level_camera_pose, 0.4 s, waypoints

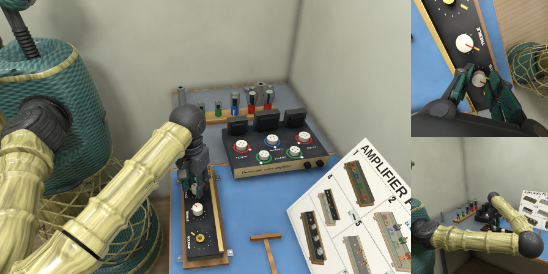R -61 603 499, 0 100 0, -86 0 52, 36. Base. Camera 685, -3 64 76, 100 5 0
R485651375500600500414500552036 B500500500

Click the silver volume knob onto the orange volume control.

R485649375500600500415500553036
